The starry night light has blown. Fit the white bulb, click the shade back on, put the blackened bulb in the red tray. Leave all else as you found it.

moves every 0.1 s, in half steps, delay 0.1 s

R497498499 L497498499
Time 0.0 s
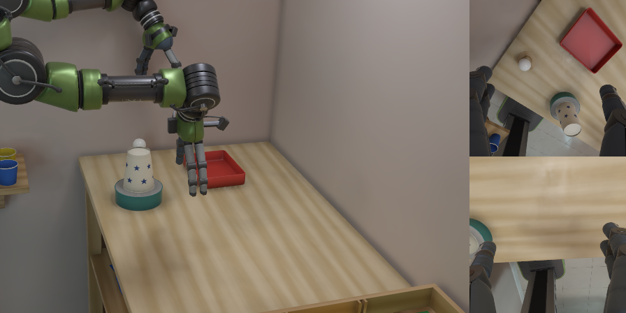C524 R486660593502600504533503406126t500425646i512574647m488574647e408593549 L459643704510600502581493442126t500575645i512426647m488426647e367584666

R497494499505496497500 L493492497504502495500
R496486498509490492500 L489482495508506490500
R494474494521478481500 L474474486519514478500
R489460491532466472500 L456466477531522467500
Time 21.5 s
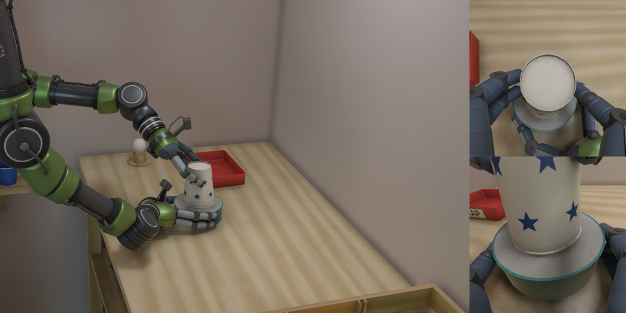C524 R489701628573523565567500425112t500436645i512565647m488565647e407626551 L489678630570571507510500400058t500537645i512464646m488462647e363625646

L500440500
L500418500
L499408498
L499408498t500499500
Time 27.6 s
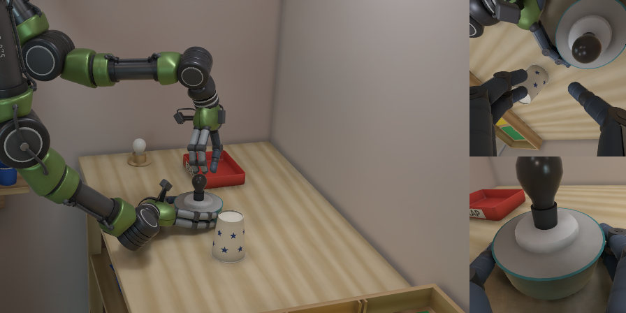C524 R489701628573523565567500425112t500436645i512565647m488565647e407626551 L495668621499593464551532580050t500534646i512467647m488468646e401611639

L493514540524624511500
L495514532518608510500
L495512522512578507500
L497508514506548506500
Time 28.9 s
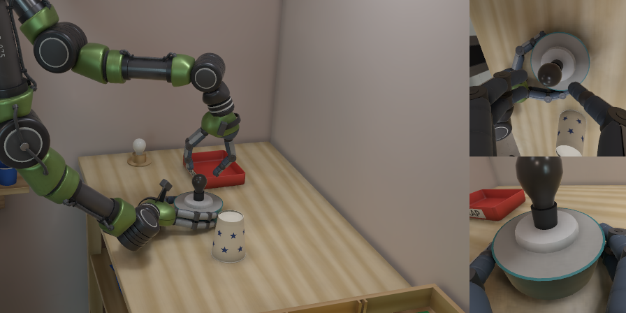C524 R489701628573523565567500425112t500436645i512565647m488565647e407626551 L493673630470595497595530510049t500534646i512468647m488468646e407607640

L490544499t500494500i500505500m500505500
L493532500t500495500i500505500m500505500
Lt500494500i500505500
L497508499t500494500i500505500m500505500
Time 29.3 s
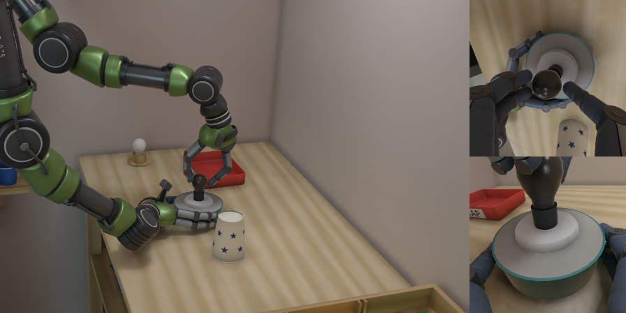C524 R489701628573523565567500425112t500436645i512565647m488565647e407626551 L492681630470595497595530510034t500526646i512475647m488475646e407607640

Lt500494500i500505500m500499500
Lt500495498i500504499m500504499
Lt500485494i500512496m500512496
Lt500476489i500520493m500521493
Lt500474488i500522492m500522493
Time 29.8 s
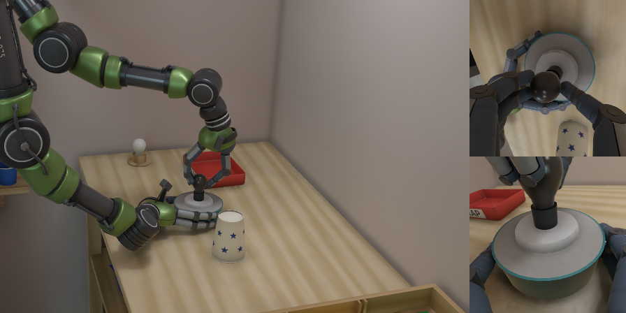C524 R489701628573522565567500425112t500436645i512565647m488565647e407626551 L492682630470595497595530510029t500522645i512476647m488476646e407607640

Li500522492m500522493
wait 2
L497498499500492500500
L498498501500482500500
L498498501500464500500
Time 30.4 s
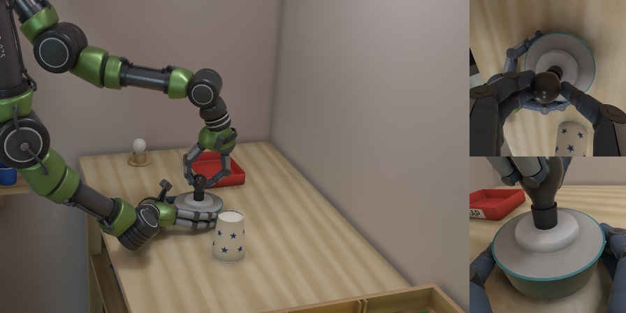C524 R489701628573522565567500425112t500436645i512565647m488565647e407626551 L492682630470595496595530512027t500521645i512477646m488477646e407607640

L497498502500446500500
L497498502502426499500
L495498503502410499500
L493498504502392499500
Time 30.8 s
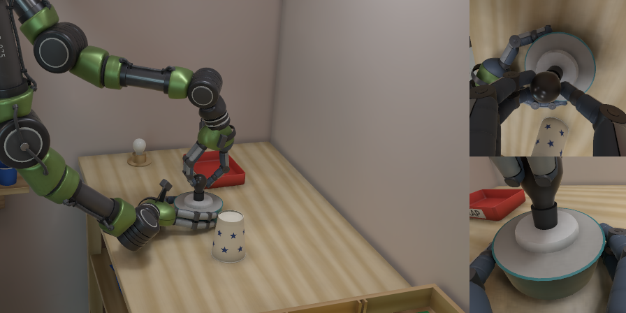C524 R489701628573523565567500425112t500436645i512565647m488565647e407626551 L492682630473595487586530541027t500521645i512478646m488477646e407607640

L493498504500376500500
L492498503500366500500
L489498502501360502500
L490498499501356502500
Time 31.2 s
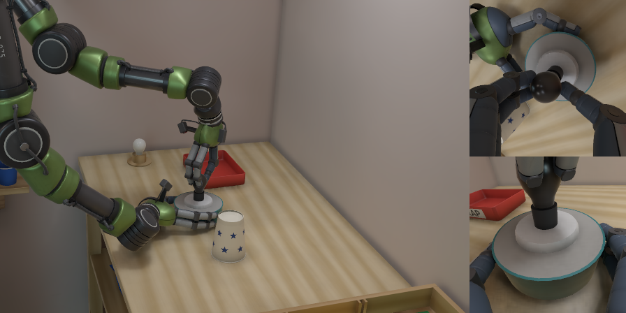C524 R488701628573523565567500425112t500436645i512565647m488565647e407626551 L491682631491595471529531591027t500522645i512478646m488478646e406608640

L490498499501356502500
L491498497501356502500
L489498495501356502500
L491498494501356502500
